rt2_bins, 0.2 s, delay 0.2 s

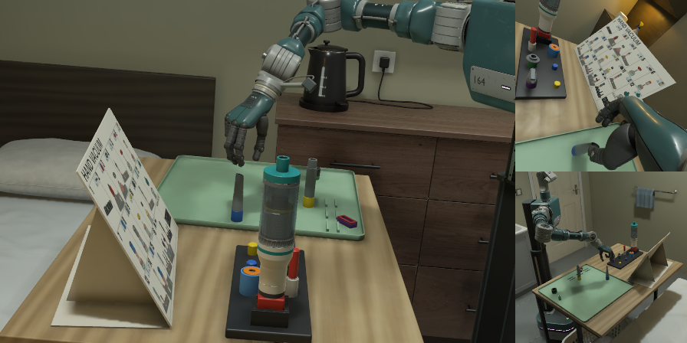R 553 -227 160, 0 0 -100, 95 32 0, 40, tips 15 19 124, 24 74 125, 7 75 126, -10 40 66, -22 39 59. Base. Camera 1275 1102 615, -47 -83 -31, -88 47 7

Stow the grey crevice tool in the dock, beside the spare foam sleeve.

0 128 128 128 128 128 128 148 128 128 128 128 128 128 128 128 128 128 128 128 128 128 128 128 128 128
